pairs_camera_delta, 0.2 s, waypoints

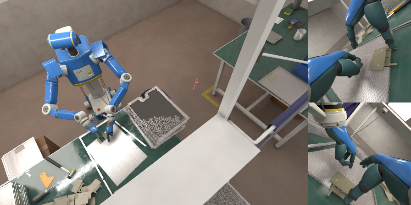R -435 273 1560, 37 74 56, 60 27 -75, 96, tips 15 -12 123, 21 106 124, 4 106 125. L -353 272 1603, 8 75 66, 2 -66 75, 0, tips 33 -78 95, 28 -106 124, 5 -40 63. Base. Camera 1470, -8 -55 -83

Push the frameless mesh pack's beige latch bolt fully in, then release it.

R: position x=+1 y=+9 z=+13 rotation rx=+0.5 ry=-0.3 rz=+0.2 thumb thumb_x=+0 thumb_y=+0 thumb_z=+0 index index_x=+0 index_y=+0 index_z=+0 | L: position x=+1 y=+8 z=+12 thumb thumb_x=+0 thumb_y=-1 thumb_z=+0 index index_x=+0 index_y=-4 index_z=-3 middle middle_x=+0 middle_y=+0 middle_z=+0 | base forward=+0 left=+0 turn_left=+0.0
